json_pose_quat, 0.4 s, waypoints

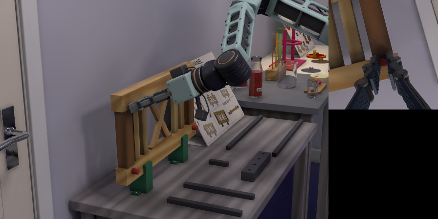R 549 342 1040, 91 6 -42, -7 100 0, 14. Base. Camera -190 1494 1419, 48 -83 -28, -87 -49 -2
{"arm": {"position": [0.549, 0.342, 1.040], "rotation": [0.539, -0.030, 0.842, 0.019], "gripper": 0.014}, "base": [0.000, 0.000, 0.000]}

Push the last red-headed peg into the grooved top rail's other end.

{"arm": {"position": [0.562, 0.340, 1.040], "rotation": [0.537, -0.029, 0.843, 0.015], "gripper": 0.000}}
